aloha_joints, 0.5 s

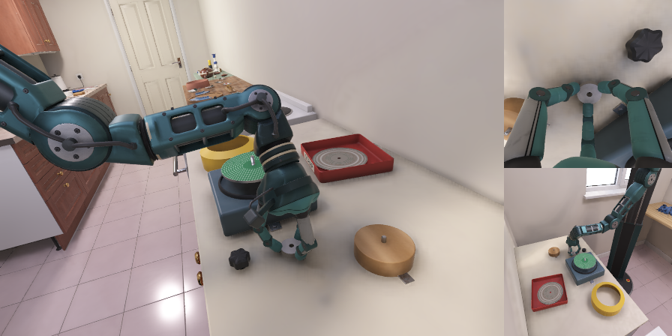R joints 45 31 62 -40 -86 -99, 368 -387 918, 0 0 -100, 58 81 0, 33, tips 0 -24 152, 23 13 152, -21 12 152. Torso joints 813. Base. Camera 38 -553 1263, 74 51 -45, 50 -85 -15
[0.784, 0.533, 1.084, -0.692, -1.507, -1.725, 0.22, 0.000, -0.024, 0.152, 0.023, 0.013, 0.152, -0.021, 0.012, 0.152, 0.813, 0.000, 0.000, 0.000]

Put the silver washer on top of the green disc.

[0.786, 0.500, 1.217, -0.671, -1.511, -1.879, 0.12, 0.000, -0.014, 0.148, 0.010, 0.006, 0.146, -0.007, 0.005, 0.146, 0.813, 0.000, 0.000, 0.000]
